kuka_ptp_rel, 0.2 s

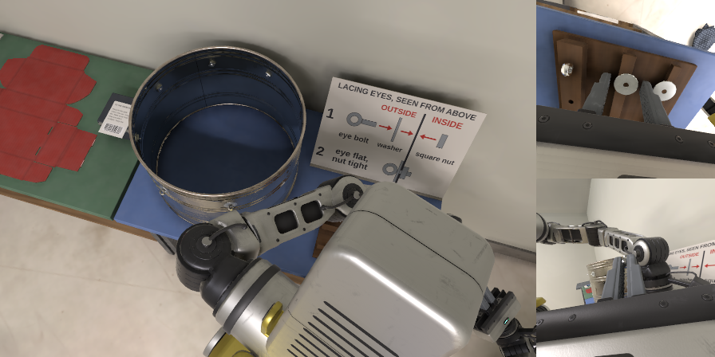R joints 28 52 -63 72 11 88 -131, 401 -206 216, 10 86 50, 99 -12 0, 6. L joints 74 -17 -118 41 -83 63 -6, 461 -99 28, 1 0 -100, -92 -39 0, 42. Torso joints 475. Base. Camera -7 46 1117, 32 25 -91, 64 -77 1

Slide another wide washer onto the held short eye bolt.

R: GRIP(0.1)
L: PTP_REL {A1 -0.04, A2 -0.01, A3 0.01, A4 -0.03, A5 0.00, A6 0.00, A7 -0.54}
L: GRIP(1.6)
